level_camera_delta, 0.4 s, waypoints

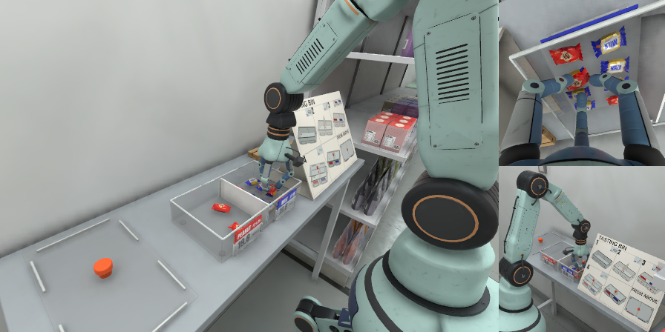R 91 365 585, -1 100 -1, -100 -1 -5, 28, tips 0 -23 146, 19 11 145, -19 11 145. Base. Camera 413, 4 47 88, 100 -8 0

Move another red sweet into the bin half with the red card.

R500520500501500500505t500498501i503502501m498502501 B500500500
